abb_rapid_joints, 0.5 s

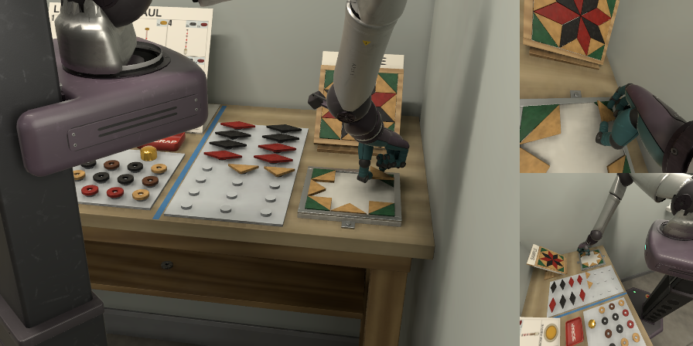R joints 39 83 36 97 16 -30 -62, 580 -39 20, 5 1 -100, 100 4 5, 16, tips 17 24 106, 17 68 108, 6 43 69, -10 41 62, -22 39 56. Torso joints 901. Base. Camera -315 -735 608, 57 68 -46, 76 -65 0
MoveAbsJ [39.4,82.6,36.1,96.6,15.7,-29.7,-62.4], vmax, fine, tool0;
g_MoveTo 16.2;
Set_thumb [17.1,24.3,106.3];
Set_index [17.1,67.6,108.0];
Set_middle [6.3,43.3,69.3];
Set_ring [-10.3,41.0,62.2];
Set_little [-21.8,39.4,56.5];
Set_torso [900.7];
Set_base [0.0,0.0,0.0];

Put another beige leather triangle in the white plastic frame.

MoveAbsJ [40.2,85.6,36.8,96.0,12.1,-32.8,-61.5], vmax, fine, tool0;
g_MoveTo 14.1;
Set_thumb [16.9,24.8,106.1];
Set_index [17.1,65.0,107.1];
Set_middle [6.3,43.3,69.8];
Set_ring [-10.0,40.7,62.4];
Set_little [-21.1,39.3,57.0];
Set_base [-0.1,0.0,0.0];
